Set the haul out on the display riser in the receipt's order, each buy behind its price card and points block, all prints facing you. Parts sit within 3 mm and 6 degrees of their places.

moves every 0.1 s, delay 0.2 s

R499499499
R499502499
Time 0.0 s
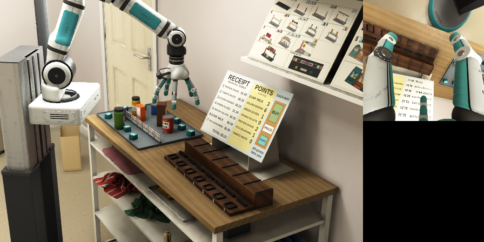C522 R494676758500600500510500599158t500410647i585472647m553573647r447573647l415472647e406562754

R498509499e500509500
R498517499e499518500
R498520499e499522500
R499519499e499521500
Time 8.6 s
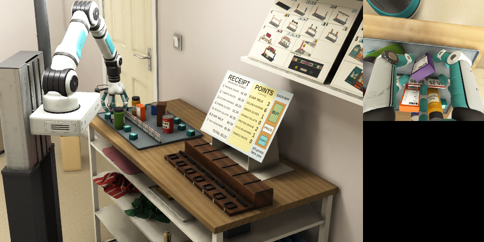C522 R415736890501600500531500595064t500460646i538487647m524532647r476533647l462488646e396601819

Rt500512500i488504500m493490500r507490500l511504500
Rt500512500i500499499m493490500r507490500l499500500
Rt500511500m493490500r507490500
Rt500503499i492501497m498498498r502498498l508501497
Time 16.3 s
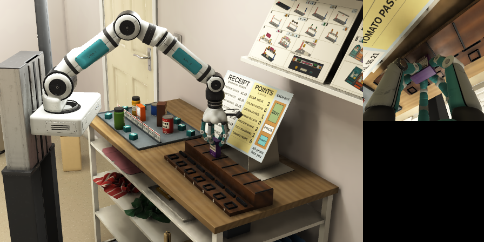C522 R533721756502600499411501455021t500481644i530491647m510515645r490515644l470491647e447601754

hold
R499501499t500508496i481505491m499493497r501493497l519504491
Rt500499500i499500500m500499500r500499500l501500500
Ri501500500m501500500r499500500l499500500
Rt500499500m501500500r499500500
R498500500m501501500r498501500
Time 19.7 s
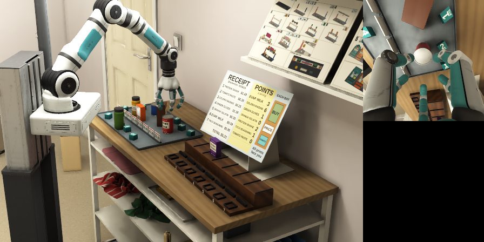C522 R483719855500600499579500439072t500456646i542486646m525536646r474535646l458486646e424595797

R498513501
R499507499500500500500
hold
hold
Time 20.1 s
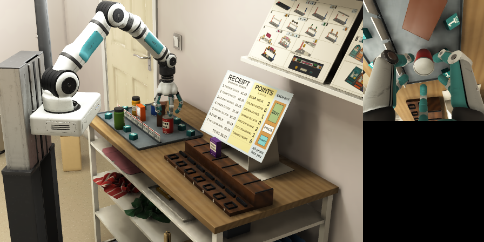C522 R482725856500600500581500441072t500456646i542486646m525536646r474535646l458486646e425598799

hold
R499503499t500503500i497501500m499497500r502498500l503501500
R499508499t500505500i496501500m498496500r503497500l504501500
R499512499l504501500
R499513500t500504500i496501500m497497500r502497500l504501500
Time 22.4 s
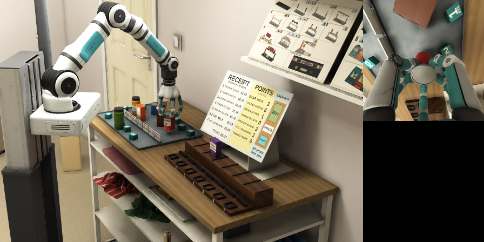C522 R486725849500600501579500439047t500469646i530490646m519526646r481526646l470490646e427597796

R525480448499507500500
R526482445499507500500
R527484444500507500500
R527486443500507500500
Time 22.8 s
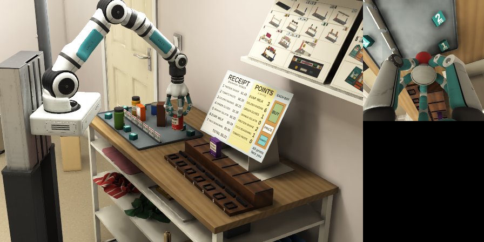C522 R497717827500600501573501431047t500469646i530490646m519526646r481526646l470490646e429591784

R527488443499507499500
R528489443499507499500
R527491445499507500500
R525494447499507500500
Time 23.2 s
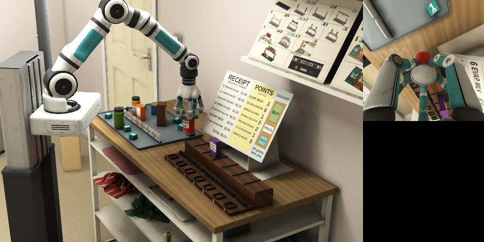C522 R510712803500600501565500424047t500469646i530490646m519526646r481526646l470490646e432589773

R522496453500506500500
R519498459500505500500
R516501466499504499500
R512503473499503499500
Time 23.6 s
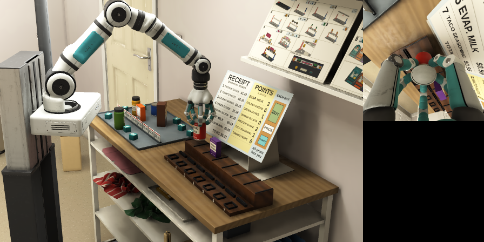C522 R521711782499600501558501418047t500469646i530490646m519526646r481526646l470490646e437592764

R507505482500502500500
R504507489
R501504495499501499500
R499500498
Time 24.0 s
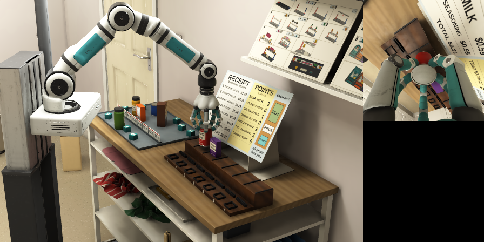C522 R525713773499600501555501416047t500469646i530490646m519526646r481526646l470490646e441594761

hold
hold
R499501500499499500500
R499503501498499501500
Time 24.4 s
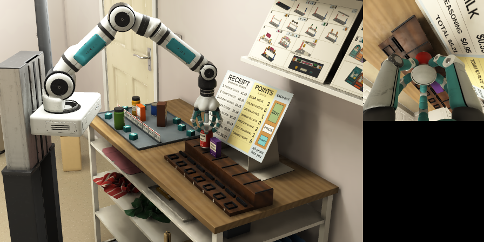C522 R525714773500600499554499416047t500469646i530490646m519526646r481526646l470490646e441594761

R499504501498500501500
R499505500
R499504500
R499502499
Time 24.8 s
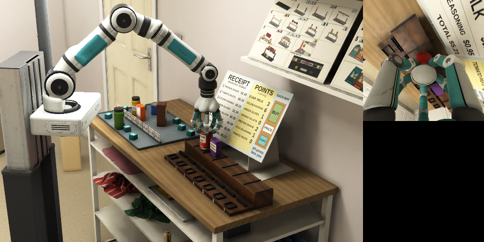C522 R525716773499600497555498416047t500469646i530490646m519526646r481526646l470490646e442596762

R499501499
hold
hold
Rt500510496i487504495m492488495r508489495l513504495
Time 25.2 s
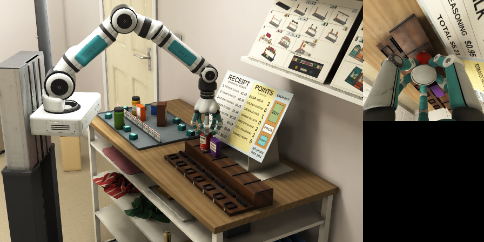C522 R525717774499600497555498416047t500469646i530490646m519526646r481526646l470490646e442596762

R498500499t500500501i499500500m500499500r500499500l501500500
R498499499t500499500i501500500m500501500r500501500l499500500
hold
R499499499t500499499m500500499r500500499l500500499
R499497500i501500500m501500500r500500499l500500499
R498489500t500497500i503499500m502502500r499502500l498499500
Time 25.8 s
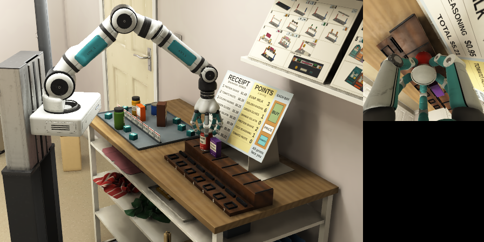C522 R525717773499600497555498416052t500467646i532490646m519528646r480528646l468490646e442596762

R498480501500498500500m502502500r498502500l497499500
R497471506500495500500i502499500l498499500
R495465512500492500500t500499500r499501500
R493464522500486500500t500499500
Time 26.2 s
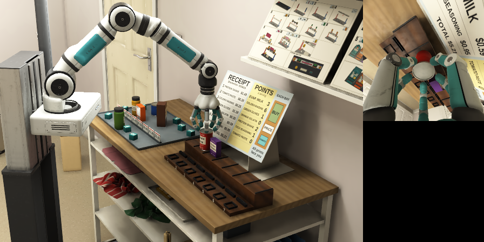C522 R525709775499600497558498418057t500464646i534489646m521530646r478530646l466489646e439593762

R490468532500479501500t500499500i501500500l499500500
R487475543501472501500t500499500
R485482551501467501500t500499500
R483492556501464501500
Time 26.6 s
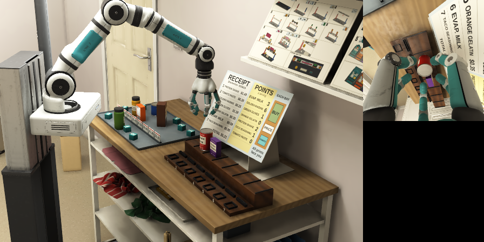C522 R521696789500600497580499440058t500463646i535489646m522530646r478530646l465489646e432588767

R483500559501462501500r500500501
R483508559501461501500
R483513559501461501500
R482518558502462501500
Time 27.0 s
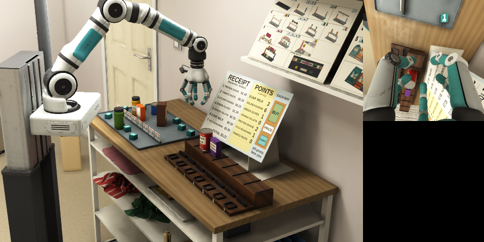C522 R514696815500600498600500493059t500463646i535489646m522530646r478530647l465489646e430589777

R483523557502463500500
R484529555501464500500
R484533552501466500500
R486538547502470500500
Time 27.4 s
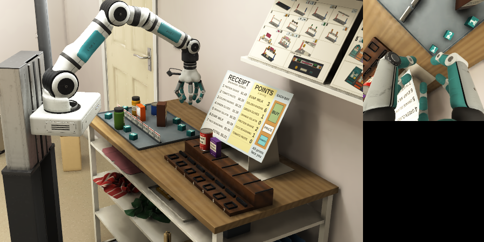C522 R506706841500600498587501549059t500463646i535489646m522530646r478530647l465489646e432597790

R487540541502474500500
R490540531501479500500
R492538522501484500500
R495534514501490499500
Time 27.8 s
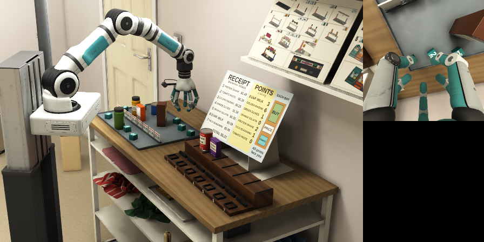C522 R501724859499600499561501580059t500463646i535489646m522530646r478530647l465489646e435609801

R497529508501495499500
R498521504
R498514501501499500500
R498507499
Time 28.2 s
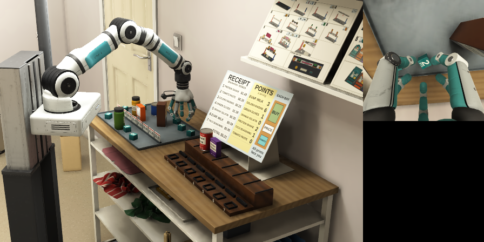C522 R500737864500600500552500585059t500463646i535489646m522530646r478530647l465489646e437618806

hold
hold
hold
R499501500500506500500t500501500i499500500m500499500r502498499
R499503500500511500500t500505500i496501500m498497500r503496499l504501500
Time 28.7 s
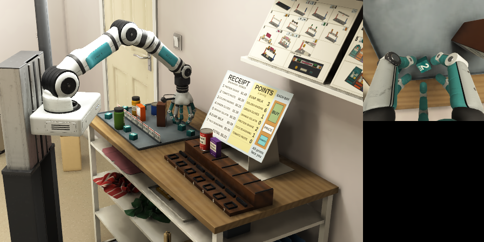C522 R500739864500600500552500586059t500463646i535489646m522530646r478530647l465489646e437619807

R499504500500509500500r503496500
R499504500500505499500t500505500i496501500m498497500
R498508500500503499500t500505500i496501500m498497500r502497500l504501500
R498511499500501500500t500505500i496501500m498497500r503496500
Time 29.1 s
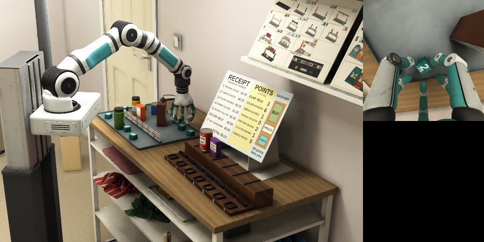C522 R500741865500600500561500579051t500467646i532490646m520528646r480527646l467490646e438620807

R499510499t500505500i496501500m498497500r503496500l504501500
R500508499t500505500i496501500m498497500r503496500l504501500
R499504499t500505500i496501500m498497500r503496500
Rt500505500i496501500m498497500r503496500l504501500
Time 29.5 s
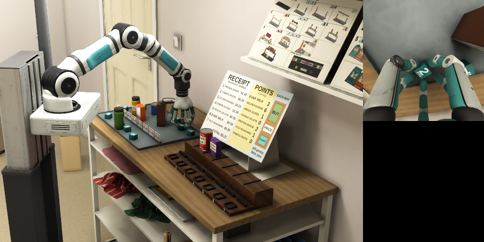C522 R499746865500600500563500578042t500473646i528491646m518525646r483523647l471491646e439623808

Rt500505500i496501500m498497500r503496500
Rt500501500i496502500m498497500r501500500l504501500
Rt500499499i496502500m498497500l504501500
Rt500499499i500501500m498496500r500500499
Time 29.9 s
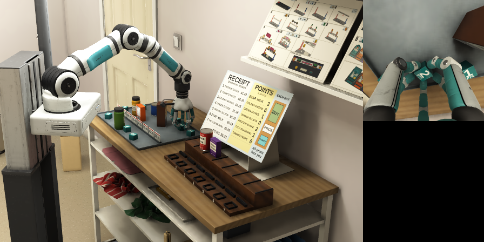C522 R499747865500600500563500578034t500477647i524492646m516522646r485520647l475492646e439624808

Ri501500500m501501500l504501501
Rl504501500
Ri499500500m500499500l500501500
R499498498t500503499i494501498m496494498r503495498l504501497
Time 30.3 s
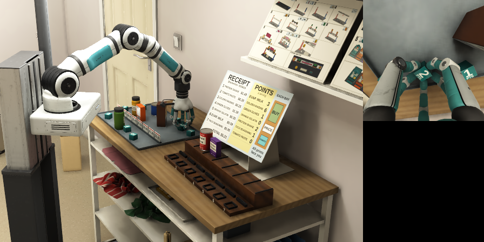C522 R500747865500600500563500578034t500476646i523493647m515521647r486521646l478493647e439624808

R498491496500502500500t500504498i493502497l504501497
R498483491500506500500m496494497l505501497
R497478480500512500500t500505498i493502497r503495498l506502498
R496478469500519500500t500505498i492502496m497494497r503494497l507502497
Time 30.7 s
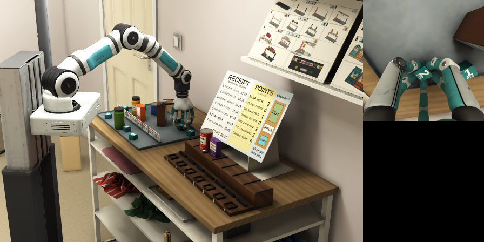C522 R499745864500600500564500576031t500476646i522493646m513519646r487519646l479493646e438620807

R495479458500527500500
R493482450500532500500m497493497
R492485444500536500500t500507497i491503496m497492497r503493497l508503496
R492488441500538500500i490503495m496491496r503492496l510503495
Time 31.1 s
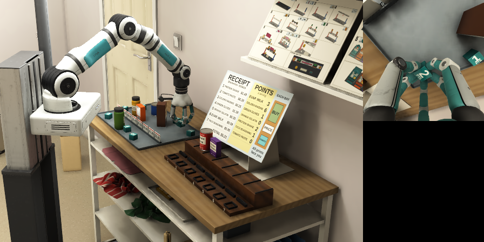C522 R498736849500600500586500551030t500477646i522493646m513519646r487519646l480493646e436606797

R493491440500538500500t500508497i489503495r504491496
R493493440499538501500
R492496440499538501500t500508496r503492496
R492498441500538500500
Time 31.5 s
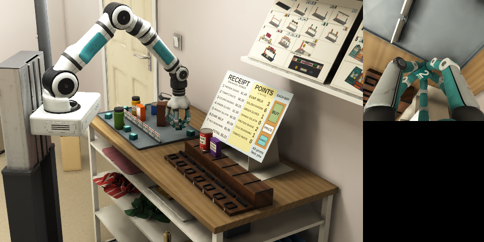C522 R495731823501600501600500495029t500477646i521493646m513518646r488518645l480493646e433595784

R492500442500537500500
R493502445499536500500
R494505451499532500500m497491496r503491496l510503495
R495508457499527500500
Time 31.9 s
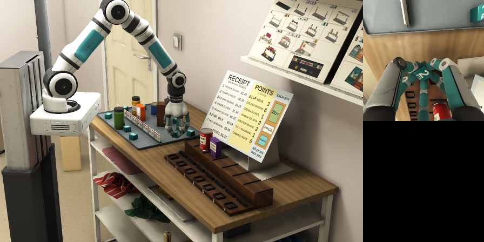C522 R492731797500600501581500441029t500477646i521493646m513518646r488518645l480493646e432589772

R495511465500522500500
R496512473500517500500
R497512482499511500500
R497511490499506500500m498490496r502491496
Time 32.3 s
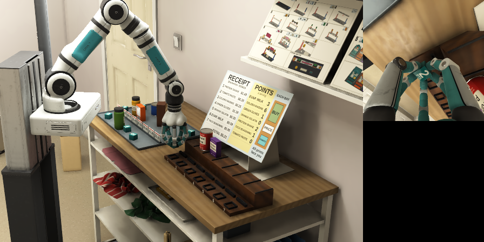C522 R491736780500600501552501415029t500477646i521493646m513518646r488518645l480493646e434589765

R498506496
R499502499
hold
hold
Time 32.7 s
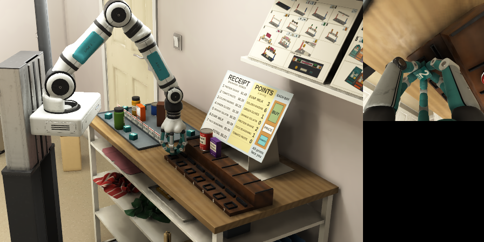C522 R490740776500600500545500411029t500477646i521493646m513518646r487518645l480493646e436591765

hold
R498501500501500500500
R498503500
R499503499501499500500
R499504499
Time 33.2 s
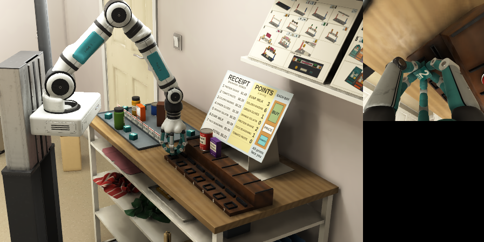C522 R490740777500600501545501411029t500477646i521493646m513518646r487518645l480493646e437592765

R499506499t500509496m499490496r501491497l510502495
R499506499
R499505499
R499503500
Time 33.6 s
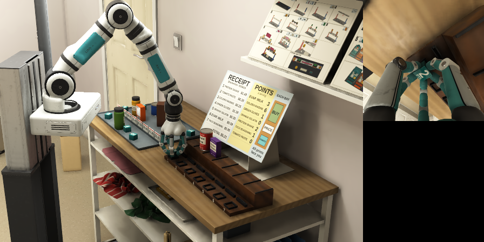C522 R490743776500600501546501411029t500477646i521493646m513518646r487518645l480493646e439593765

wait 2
R499501500t500504498i494501498m499495498r500496498l505501498
Rt500501500i499500500m500499500r500499500l501500500
R499500499t500499500i501500500m501500500r500501500l499500500
R499499499t500499500m501501500r499501500
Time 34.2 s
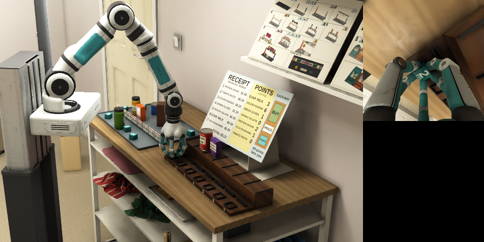C522 R490744776500600501546501411031t500476646i522493646m513519646r487519646l479493646e439594765

Ri501500500l499500500
R499496500t500499500i501499500m501501500r499501500l499499500
R499489500t500495500i505498500m504504500r496504500l495498500
R498482500500499499500t500490500i509497500m506508500r494507500l490497500
R494479504500495499500i509497500r494507500
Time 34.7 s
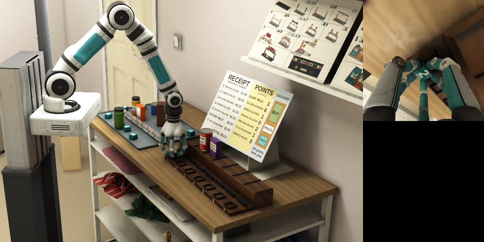C522 R490742777500600501546501411035t500474646i524492646m514520646r486520646l477492646e438592765

R491479509500491500500t500495500
R487484514500485500500m502503501r498503501
R483489519500480500500
R478493526500474500500
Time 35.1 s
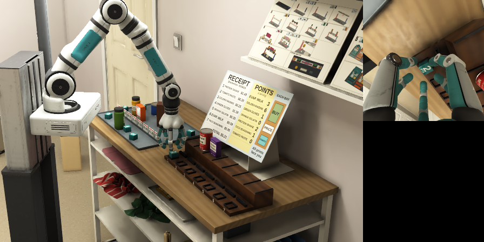C522 R487734781501600501558500419052t500465646i532489646m520527646r480527646l468490646e431587766

R473496531500469500500
R470499534500466500500
R469500536500463500500
R468502537500462500500
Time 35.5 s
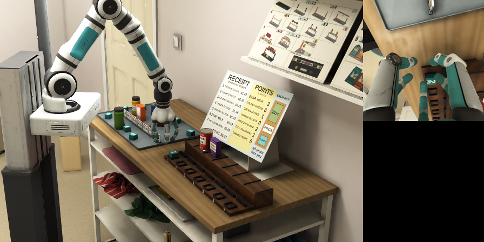C522 R476732794501600501588500452053t500465646i533489646m520528647r480528647l468490646e424584772

R468503538500463500500
R468503538500463500500
R468503537500463501500
R469504535501464501500
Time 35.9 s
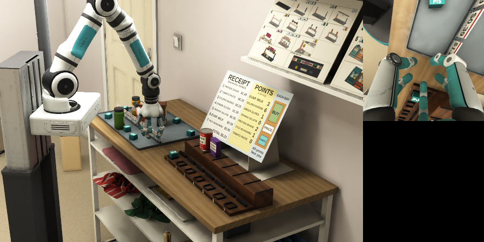C522 R462734811501600500600499509053t500465646i533489646m520528647r480528647l468490646e419583781

R471505533501466500500
R474504530500469500500
R477504526500473501500
R481504522501478501500
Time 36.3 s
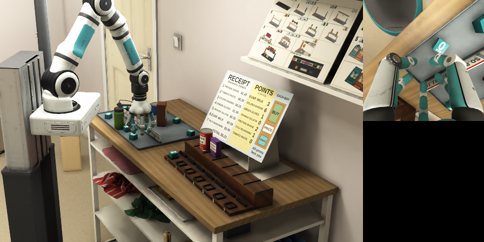C522 R449736826501600499582500558053t500465646i533489646m520528647r480528647l468490646e414585789

R485504517501483500500
R489504511500488500500
R493505507500492500500
R496503504501496500500
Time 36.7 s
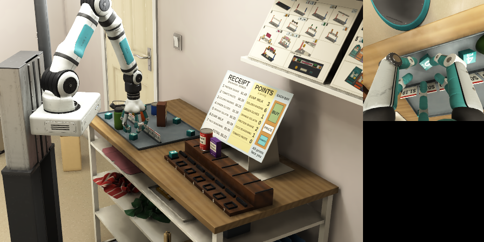C522 R442738834500600499563500578053t500465646i533489646m520528647r480528647l468490646e412587795

hold
hold
hold
R500504499t500503500i498501500m498497500r502497500l503501500
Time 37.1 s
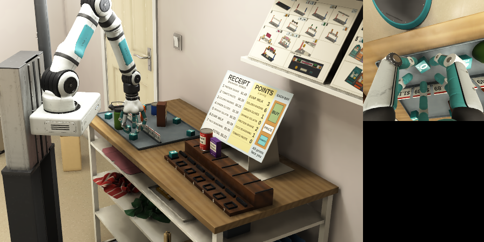C522 R441739835500600500560500580053t500465646i533489646m520528647r480528647l468490646e411587796

R500509499500501501500t500504500i496502500m497495500r503496500l504501500
R500512499t500504500r503496500
R500513499500501500500t500504500i496501500m497495500r503496500l504501500
R500512499t500504500i496501500m497495500r503496500l504501500
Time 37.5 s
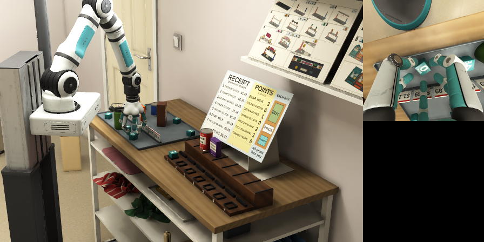C522 R442743835499600500561500579046t500469646i530490646m518525647r482525647l471491646e413590798

R500508499t500504500i496501500m497495500r503496500l504501500
R499504499t500504500i496501500m496495500r503496500l504501500
Rt500504500i496501500m496495500r503495500l504501500
Rt500504500i496501500m496495499r503495499l504502500
